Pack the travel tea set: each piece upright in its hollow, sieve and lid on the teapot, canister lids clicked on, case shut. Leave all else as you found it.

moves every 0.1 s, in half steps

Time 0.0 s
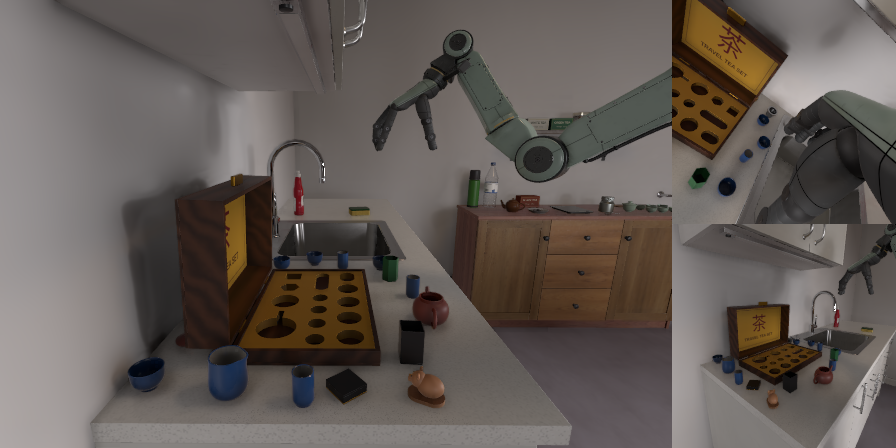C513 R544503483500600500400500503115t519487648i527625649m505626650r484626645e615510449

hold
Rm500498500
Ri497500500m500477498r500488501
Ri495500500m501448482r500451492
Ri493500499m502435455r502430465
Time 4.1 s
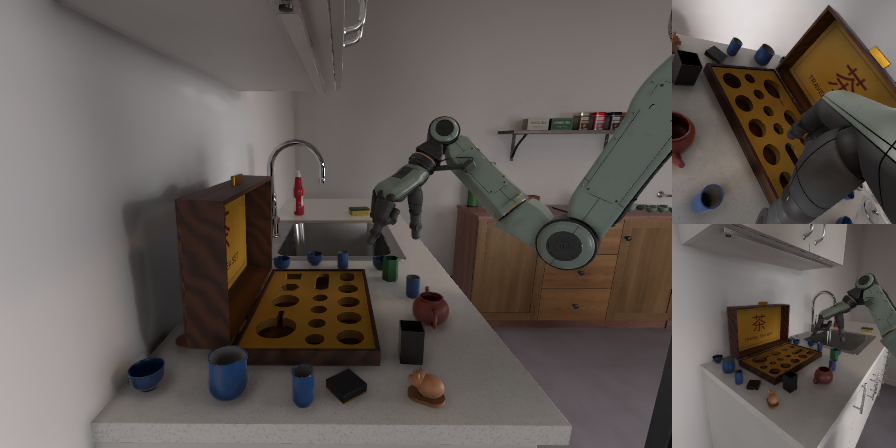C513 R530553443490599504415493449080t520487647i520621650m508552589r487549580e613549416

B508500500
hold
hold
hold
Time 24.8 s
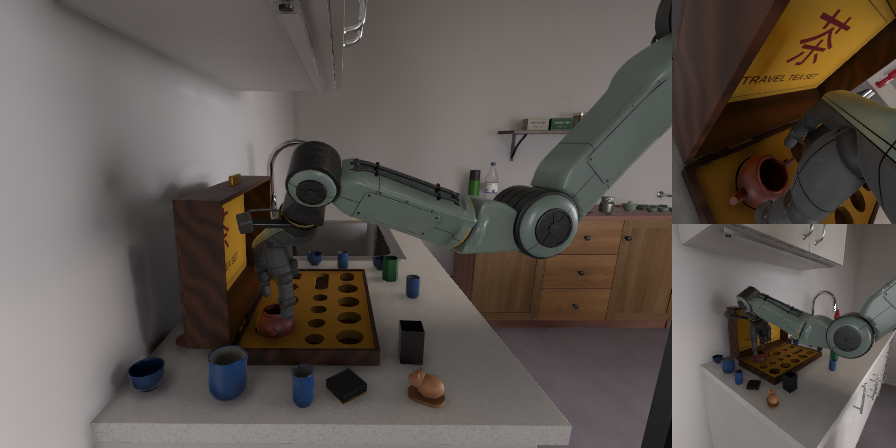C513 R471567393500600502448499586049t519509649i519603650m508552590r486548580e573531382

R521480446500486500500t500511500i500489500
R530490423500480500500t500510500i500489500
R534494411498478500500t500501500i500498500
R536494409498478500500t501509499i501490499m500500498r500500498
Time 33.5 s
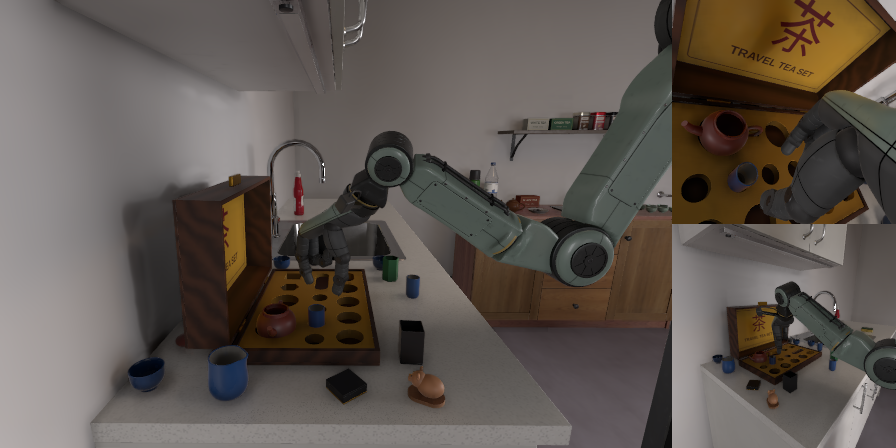C513 R493564406499600501424499564034t520519649i520593650m508552590r486549580e595546390

R542494589500504500500
R544500591500504500500
R544500591500504500500
R544500591500504498500
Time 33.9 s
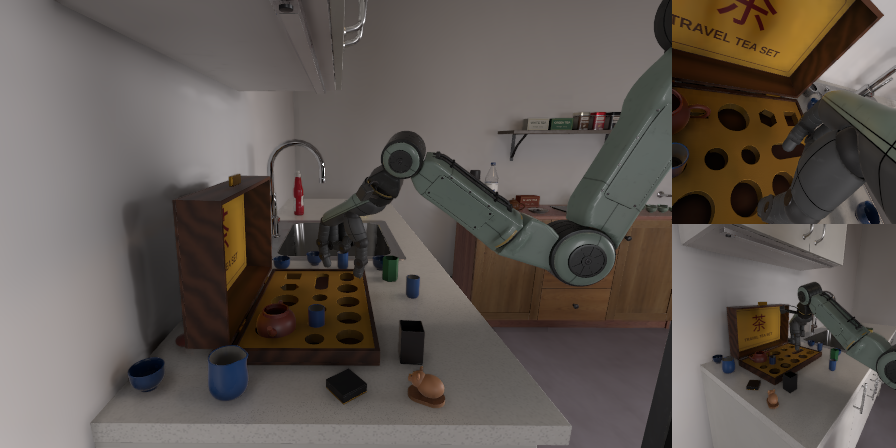C513 R503563426499600501425499567042t520514649i520598650m508552590r486549580e602548397

R544502593500504498500
R544500593500504500500
R544500591502504500500
R544500591502504500500
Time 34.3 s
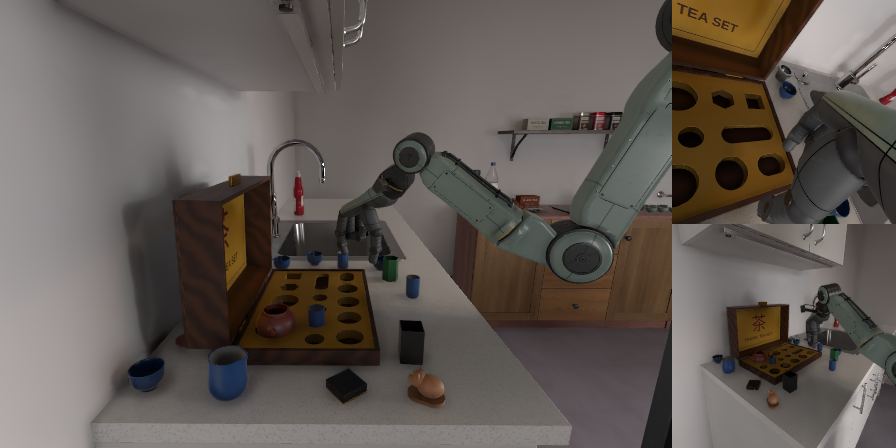C513 R512564447500600500427499569042t520514649i520598650m508552590r486549580e607550403

R542500591500504500500
R542500591500506500500
R544500591
R544500593502504498500
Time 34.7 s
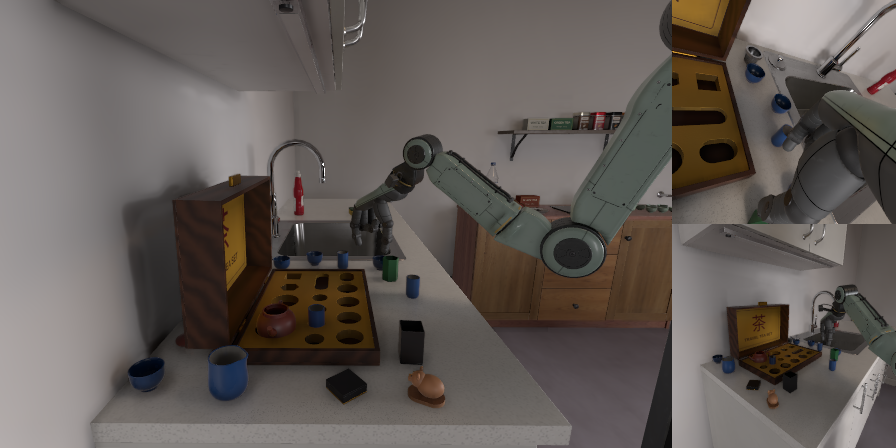C513 R522564467500600500430500571042t520514649i520598650m508552590r486549580e610550409

R542502589500504498500
R537514579500504500500
R532528564502504500500
R519536536
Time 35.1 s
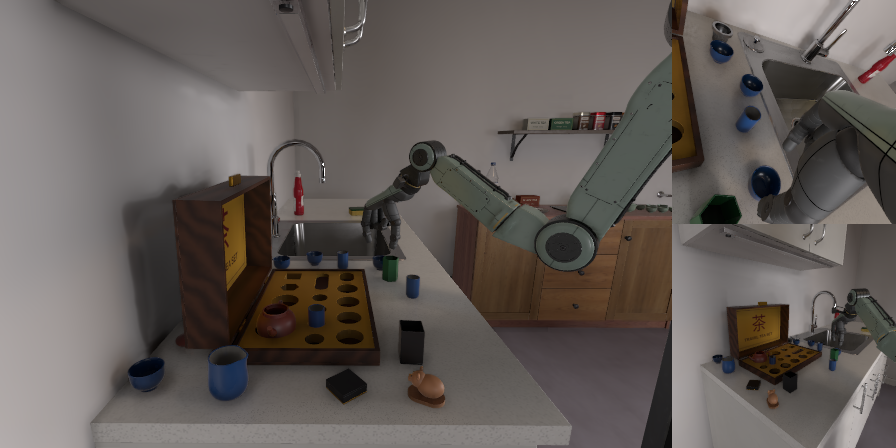C513 R530568483500600500432500573042t520514649i520598650m508552590r486549580e612549415

R507532511
R500520500
hold
hold
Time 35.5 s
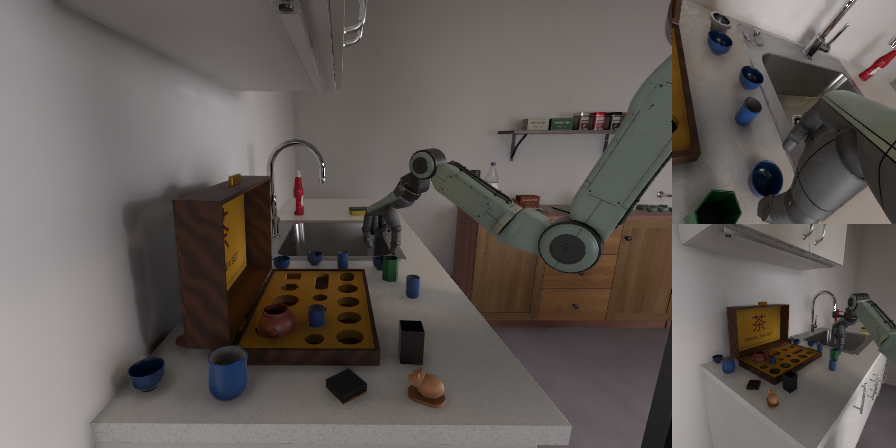C513 R530571484500600500432500573042t520514649i520598650m508552590r486549580e613550414

hold
R500510500
R500522500
R500530500
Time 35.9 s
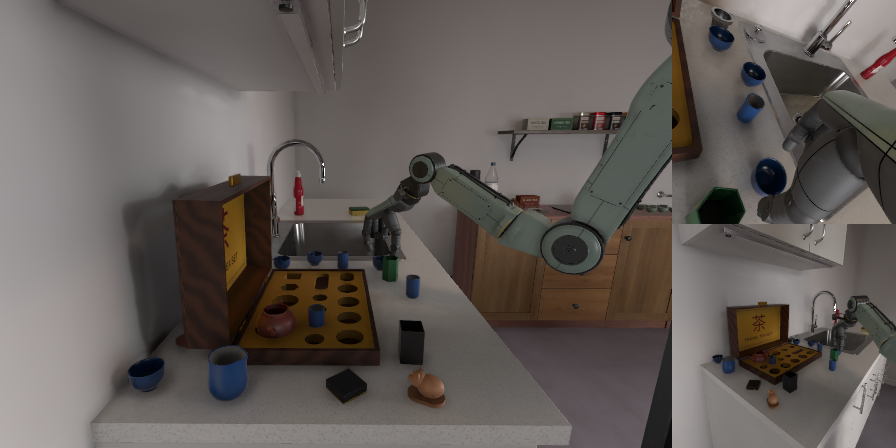C513 R530575484500600500432500573042t520514649i520598650m508552590r486549580e614550414

R500528500
R502524500
R500518500
R500510500
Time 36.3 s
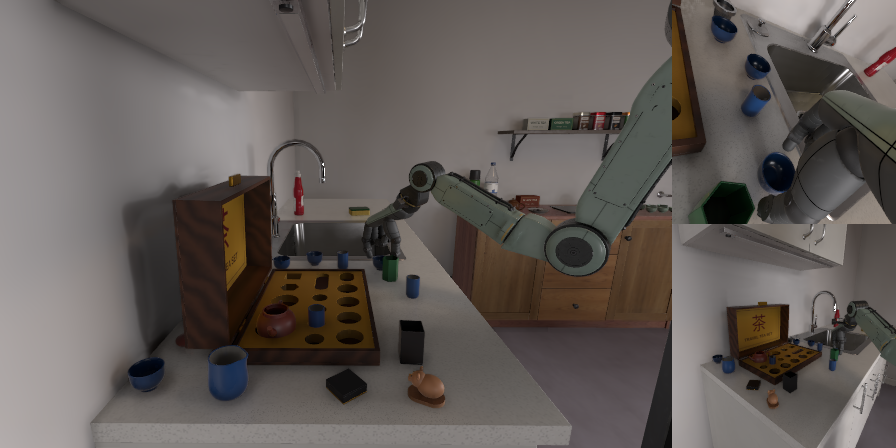C513 R530580484500600500432500573042t520514649i520598650m508552590r486549580e616551412

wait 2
Rt500504500i500499500
Rt500507500i500495500
Rt500510500i500492500
Rt500511500i500489500
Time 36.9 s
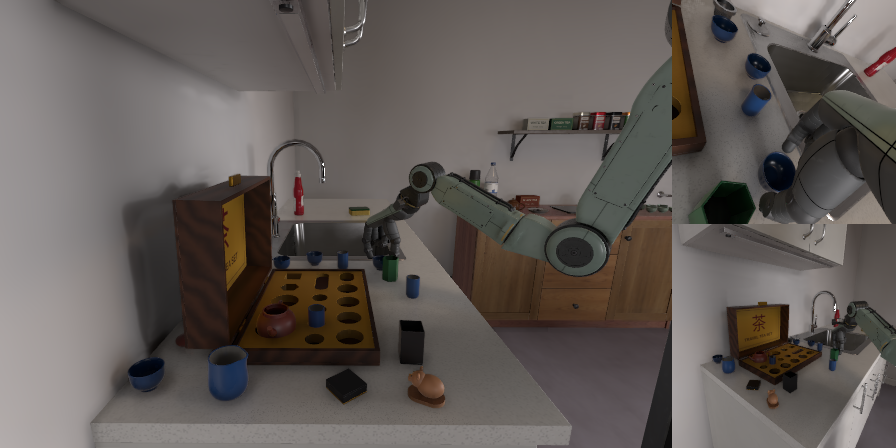C513 R530580484500600500432500573034t520520649i520594650m508552590r486549580e616551412

Rt500511500i500489500
Rt500510500i501489500
Rt500501499i500496499r500500499
Rt501505498i501492498m500500496r500500496
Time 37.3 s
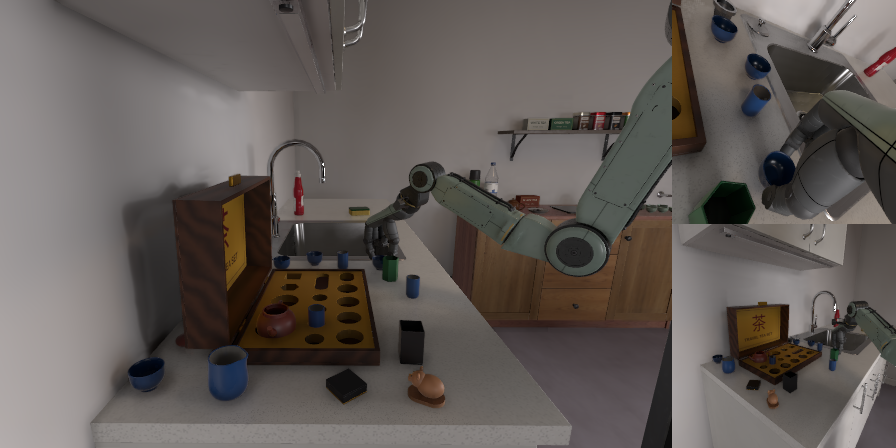C513 R530579484500600500432500573026t519525649i520587650m508552590r486549580e616551412

Rt501510497i502488497
Rt501512498i502490498r500500496
Rt500514498i501488498m500500496r500500497
Rr500500497
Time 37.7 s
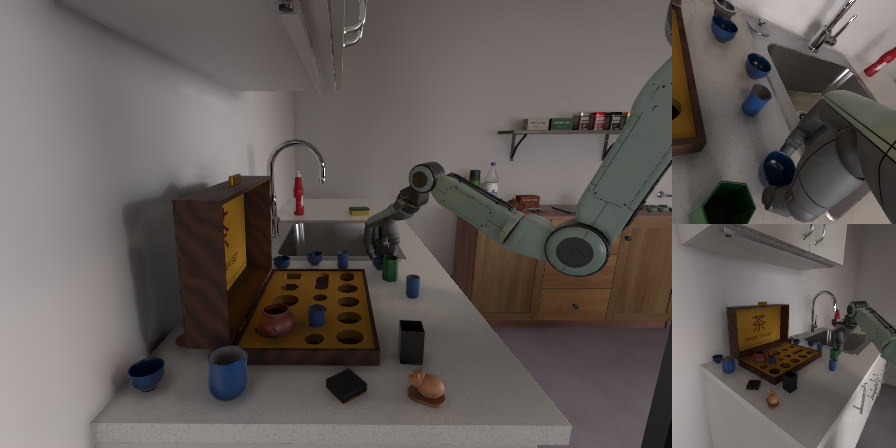C513 R530580484500600500432500573025t520526649i520586650m508553584r486549575e616551412

Rm500500496r500501497
R500498500m500500496r500501497
R500484500
R500464498m500500496r500501497
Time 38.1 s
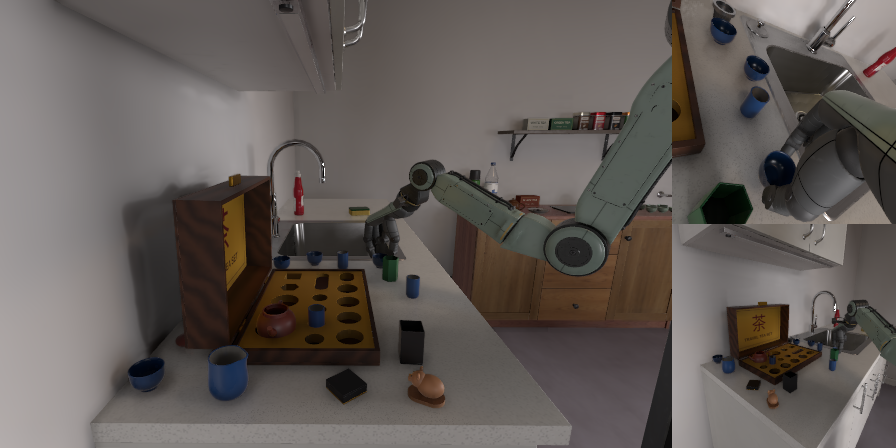C513 R530577484500600500432500573024t520526649i519587650m508553580r486550571e615551413

R500440496
R495424488m500501497r500501497
R485426465
R475442440
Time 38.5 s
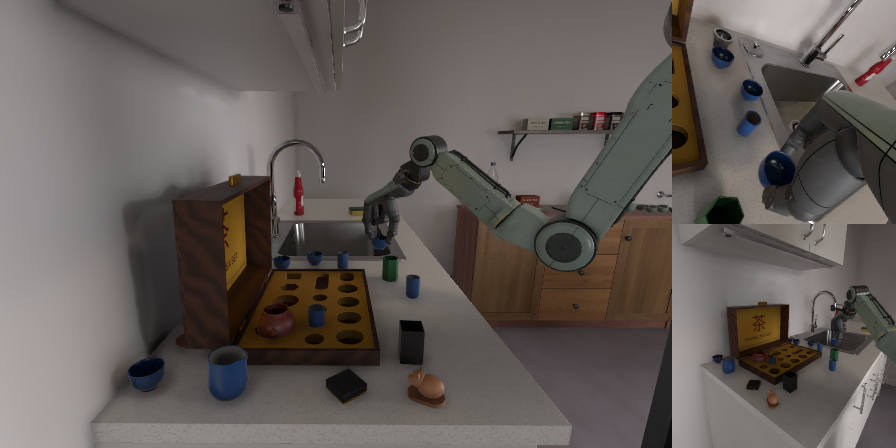C513 R528562478500600500432500573025t520526649i519587650m508554576r486551568e611549415

R467466421498500500500
R464486411
R464496407
R464498409498500498500
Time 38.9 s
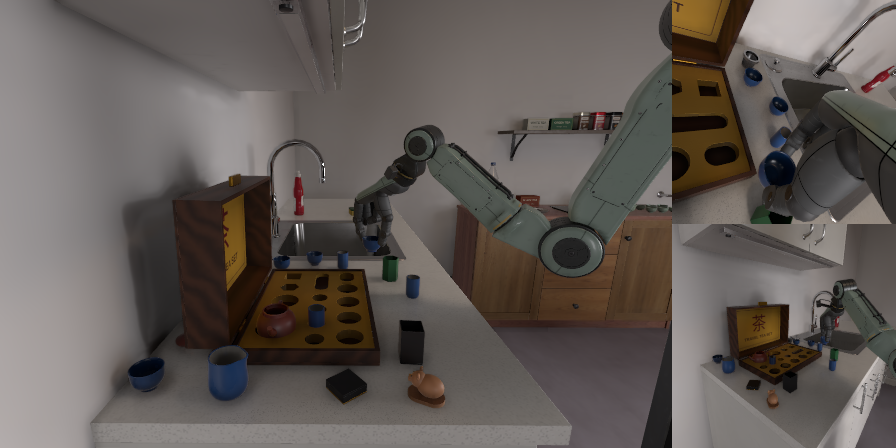C513 R520559459500600500432500573025t520526649i519587650m508554576r486551568e608549409

R464498409
R462496409
R464496407
R464498407
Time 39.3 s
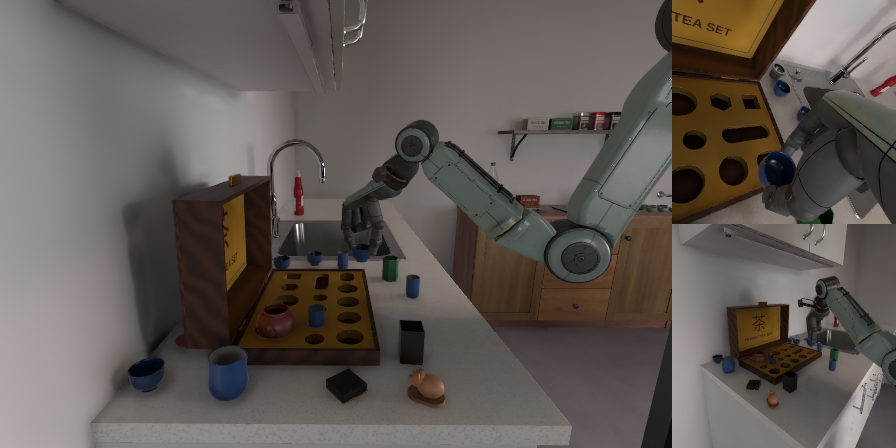C513 R512558438501600500432501573025t520526649i519587650m508554576r486551568e605549402

R464502409
R464510413496500500500
R472532432
R482554455
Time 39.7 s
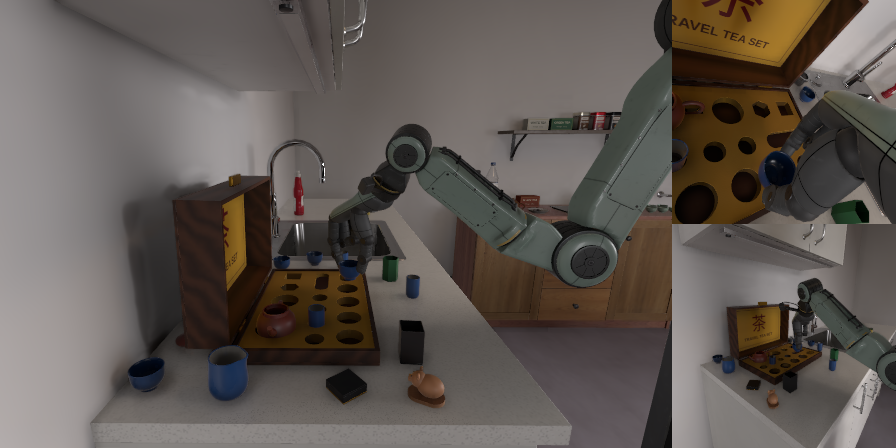C513 R505563421501600498432502573025t520526649i519587650m508554576r486551568e602548396

R492554479
R499538494
R502518502
R500506502
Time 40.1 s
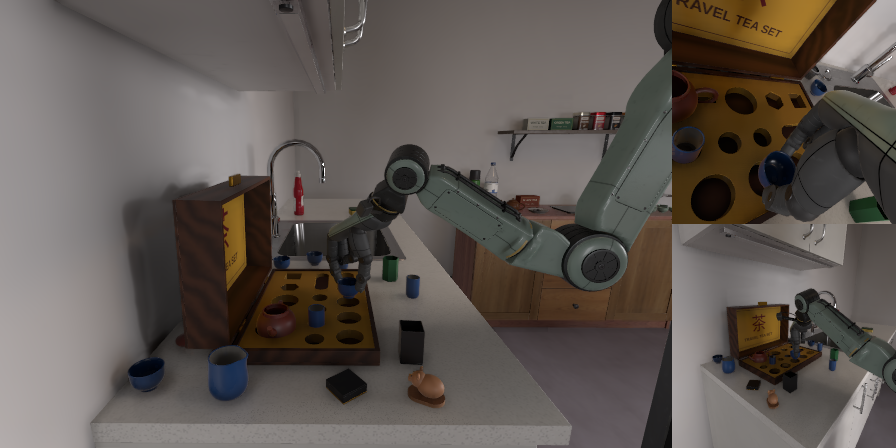C513 R505570420501600498432502573025t520526649i519587650m508554576r486551568e606550395

hold
hold
R500508502
R500518502498498498500
R500522502
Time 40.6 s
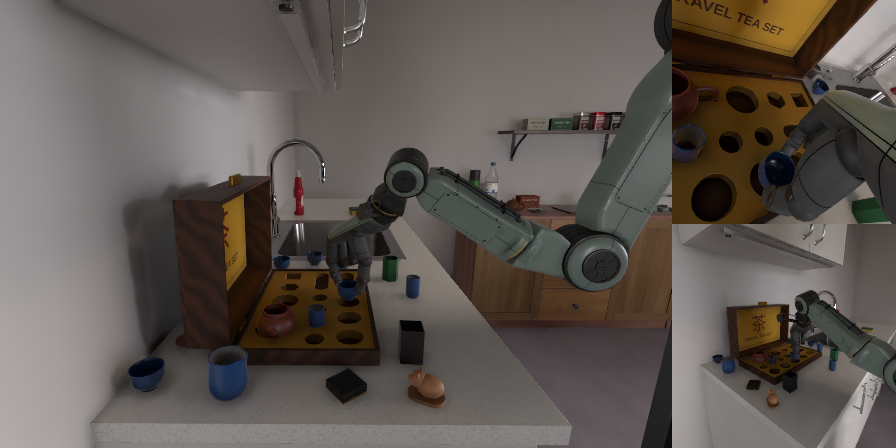C513 R505572420501600497431503573025t520526649i519587650m508554576r486551568e606550395

R500522502
R500520500
R500518498
hold
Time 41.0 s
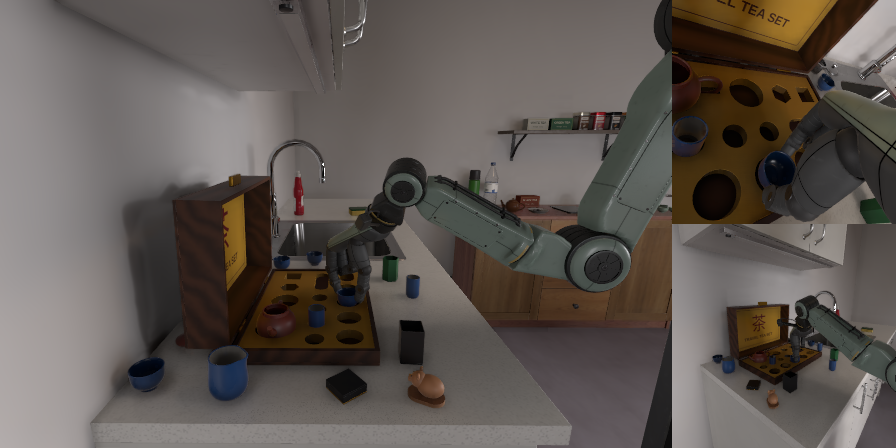C513 R505577420501600497431503573025t520526649i519587650m508554576r486551568e607550395

hold
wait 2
Rt500506499i501493499
Rt501500500i500499500
Rt500499500i500501500
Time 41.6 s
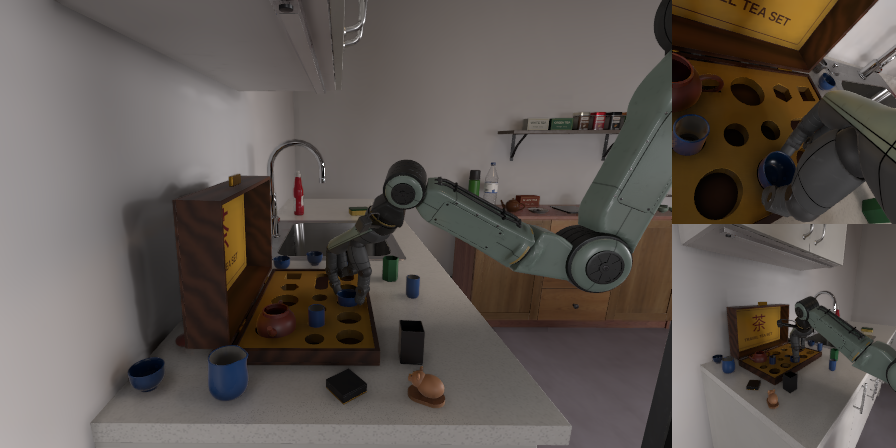C513 R505577420501600497431503573027t520525649i519588650m508554576r486551568e608550395

hold
Rt499500500i500501500
Rt500499500i500501500
Rt500495500i500505500m500500501r500500501
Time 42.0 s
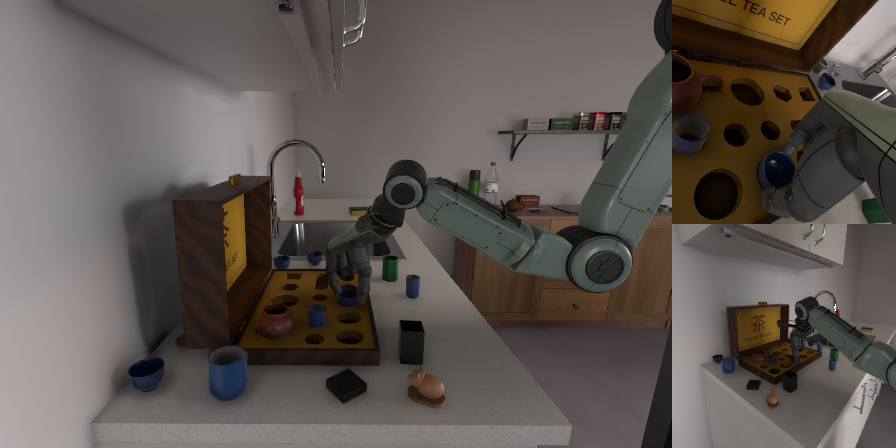C513 R505577420501600497431503573029t520524649i519589650m508554576r486551568e608550395

Rt500492500i500507500m500499506r500498505
Rt500494500i500505500m500500507r500499506
Rm500500507r500499507
Rm499500507r500499507
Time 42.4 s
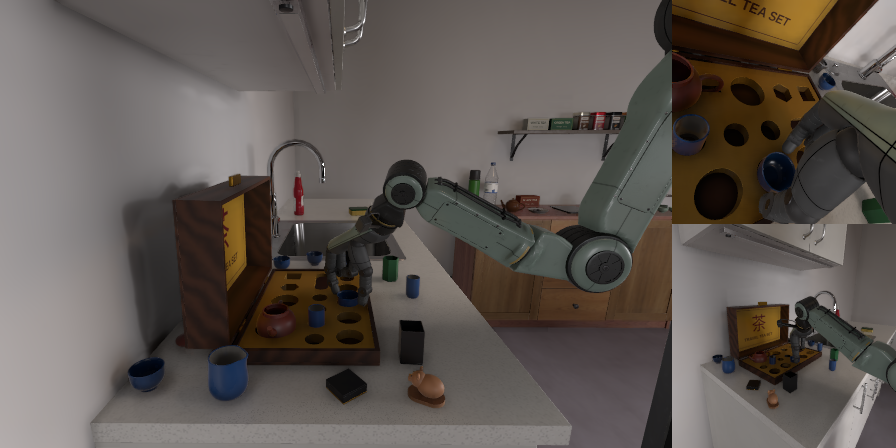C513 R505577420501600497431503573038t520517649i519595650m508553584r486549575e608550395

Rm499499506
R500496500
R500490500m500500502r500500501
R502480502t499504500i500496500r500500501
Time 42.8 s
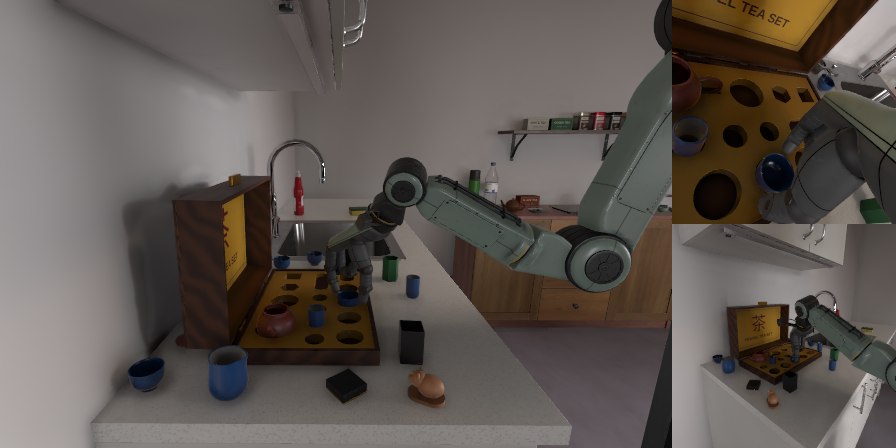C513 R505576420501600497431503572038t520517649i519595650m508552589r486548579e607550395

R506470503t500502500i501498500
R523468512t500506499i501494499m500500499r500500499
R550474526t500502500i500498500m500500501r501500500
R573480536502500500500i500498500
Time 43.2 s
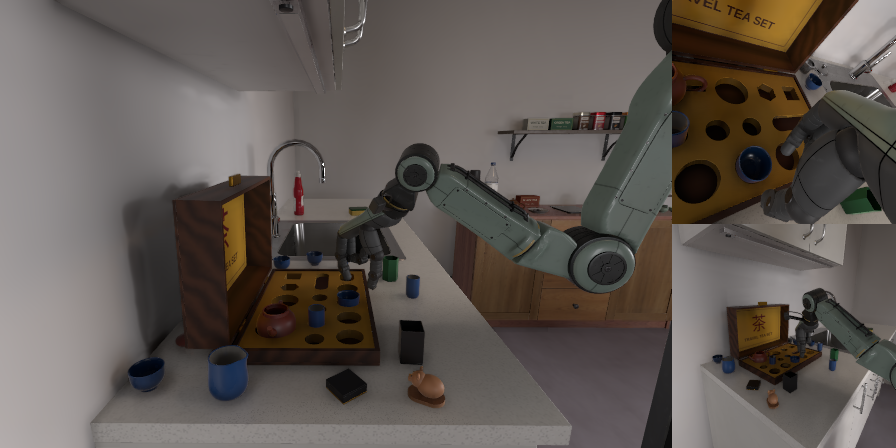C513 R512569424501600497431503572031t519522649i520591650m508552589r487548579e610551396

R584482541t500505500i500494500m500500499r500500499
R588484543502500500500t501500500i500499500m500501500r500500501
R588484543502500500500t500505499i500495499m500500499r500500499
R584486543502502500500t500498500i499502500m500500501r500500501
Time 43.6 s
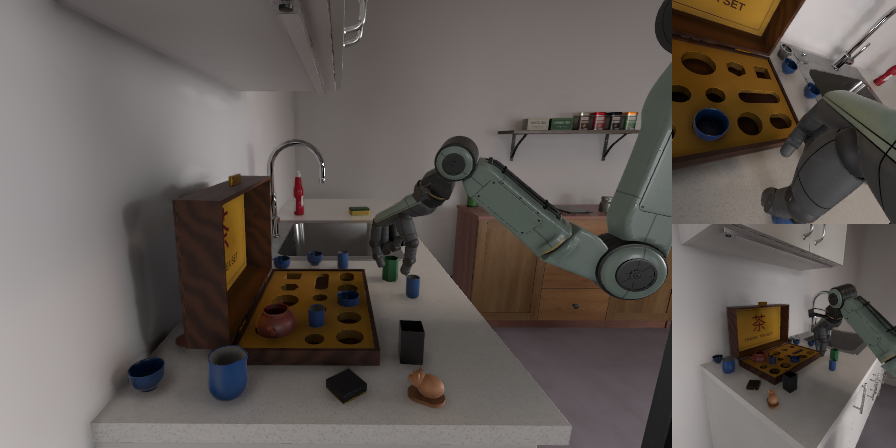C513 R532566433500600499431501573026t520524648i520587649m508553589r487548579e624554396

R578488539502502500500
R561498529
R533514515
R511520507502500498500
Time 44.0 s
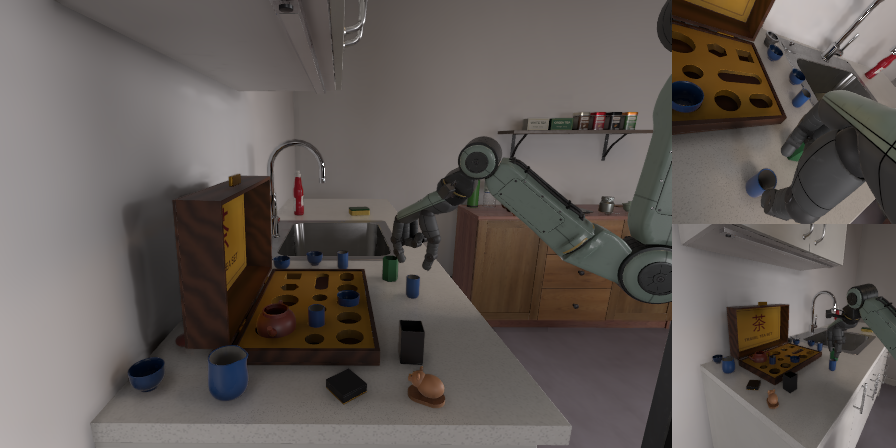C513 R543566439500600499432500573029t519522649i519589650m508552589r487548580e634555394

hold
hold
R500500500
hold
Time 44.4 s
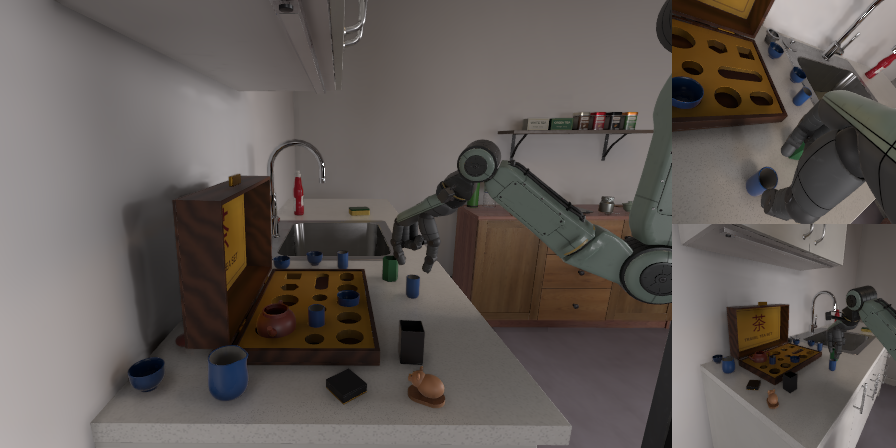C513 R543567439500600500432500573029t519522649i519589650m508552589r487548580e635555394

R500506500
R500520502
R500532502
R502538500
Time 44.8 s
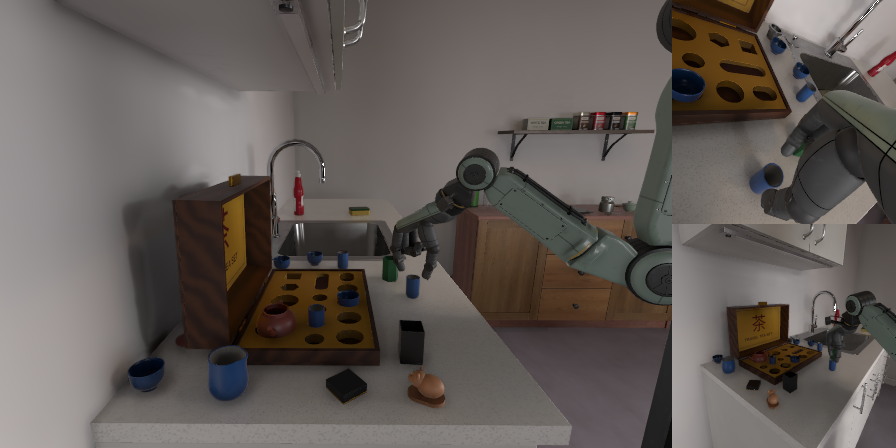C513 R543572439500600500432500573029t519522649i519589650m508552589r487548580e637555393

R502536500
R500528500500500502500
R500516500
hold
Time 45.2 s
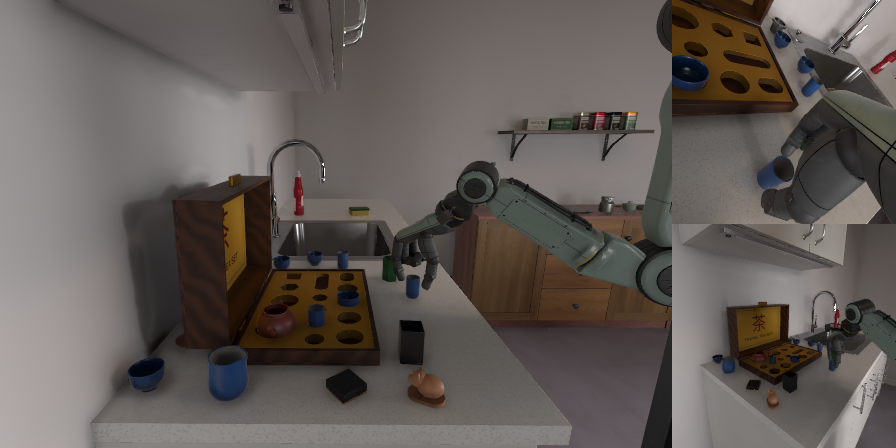C513 R543578439500600500432500573029t519522649i519589650m508552589r487548580e640555392

hold
Rt500502500i500499500
Rt500505500i500495500
Rt500509500i501492500
Rt500511500i501489500
Rt500511500i501488500
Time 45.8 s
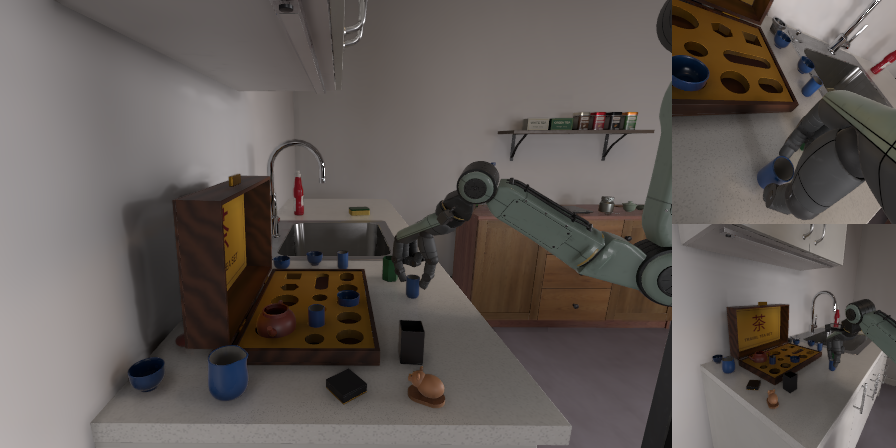C513 R543578439500600500432500573018t520530649i520582650m508552589r487548580e640555392

Rt500510500i501489500
Rt500500499i500499499
Rt501504498i501495498m500500498r500500498
Rt501509496i501490496m500500496r500500496
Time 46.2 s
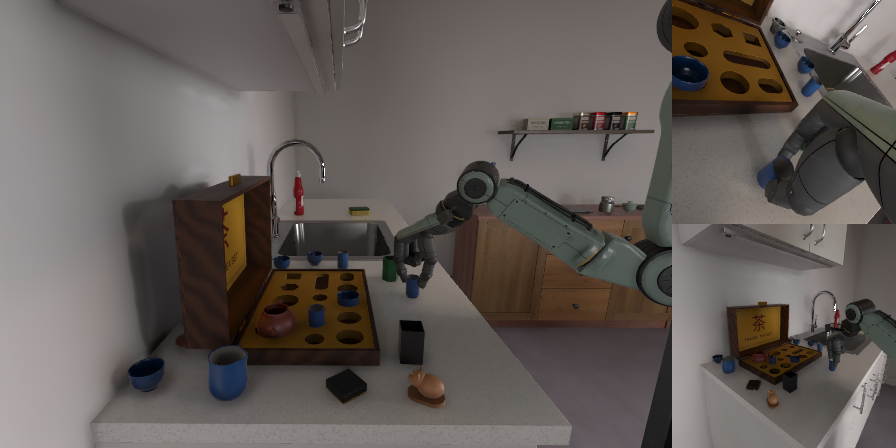C513 R543577439500600500432500573013t519533648i521578650m508553589r487548579e640555392

Rt501511497
Rt501512497i502489497m500500496r500500496
Rm500500496r500500497
Rt501511498m500500496r500500497
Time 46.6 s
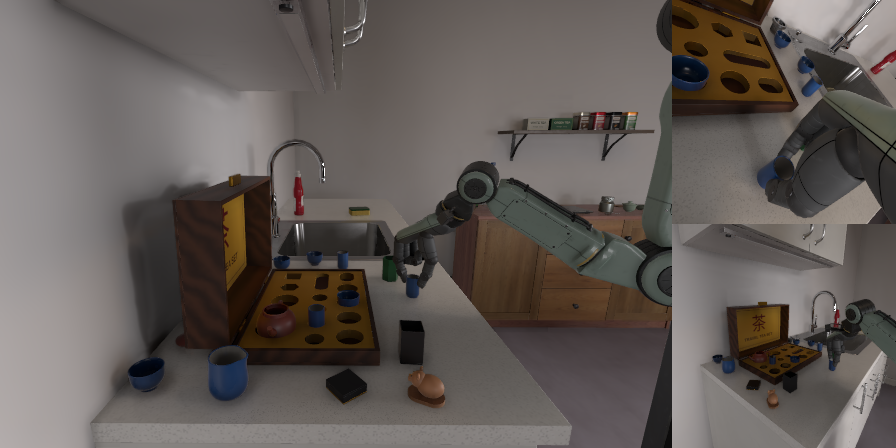C513 R543578439500600500432500573012t520534648i521577650m508553584r487548574e640555392

Rm500500496r500501497
hold
R500498500m500500496r500501497
R500482500
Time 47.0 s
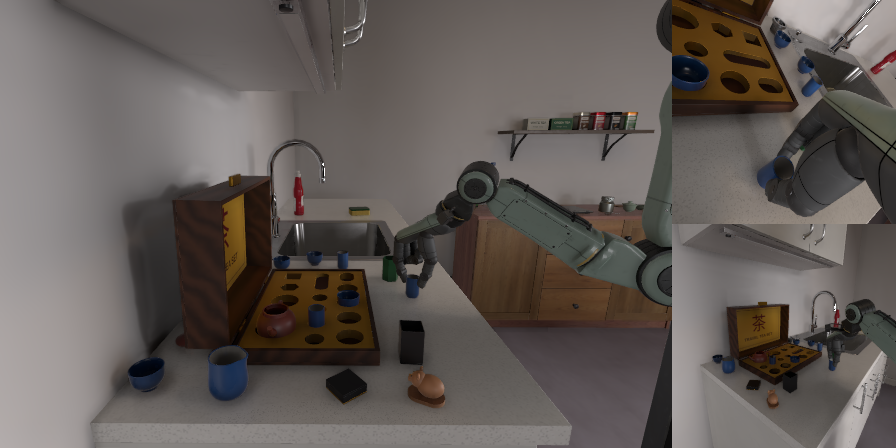C513 R543577439500600500432500573012t520534648i521577650m508553580r487549571e640555392

R498462498m500500497r500501497
R485440493m500501498
R467430485
R439448469m500501499r499502499
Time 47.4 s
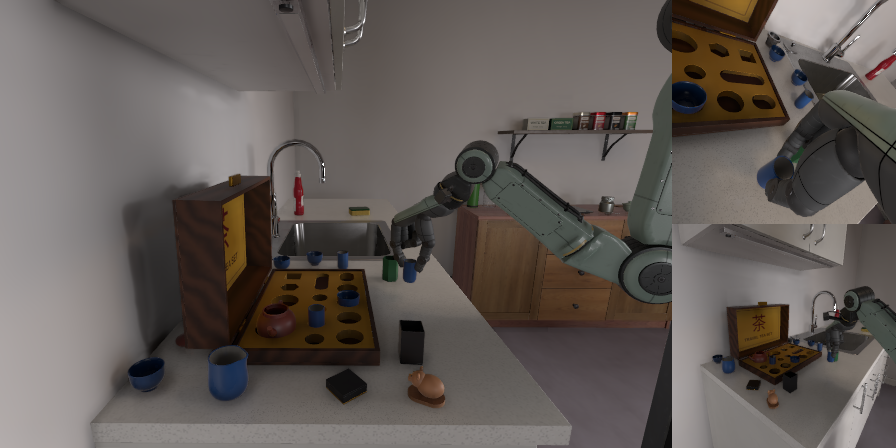C513 R539566437499600500432499573012t520534648i521577650m508554576r487550568e632555395

R416474455
R405488450
R405492450502500500500
R408492452
